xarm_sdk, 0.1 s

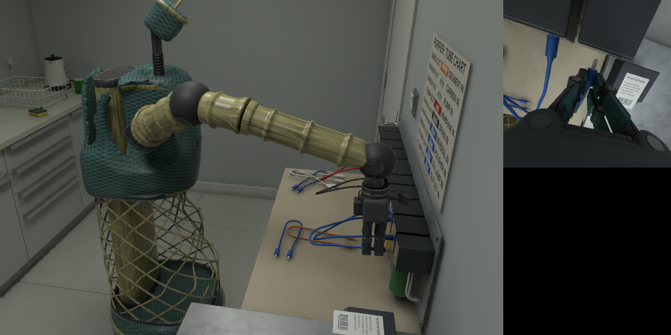R 833 -702 1044, 7 -1 -100, -4 -100 1, 12. Base. Camera 679 -1683 1688, -14 90 -41, 99 16 0
arm.set_servo_cartesian([833.2, -701.8, 1043.5, 179.6, -4.0, -2.1])
arm.set_gripper_position(94)
base.move(0.0, 0.0, 0.0)

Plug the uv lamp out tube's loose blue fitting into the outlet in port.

arm.set_servo_cartesian([832.6, -701.5, 1042.7, 179.6, -3.9, -2.1])
arm.set_gripper_position(1)
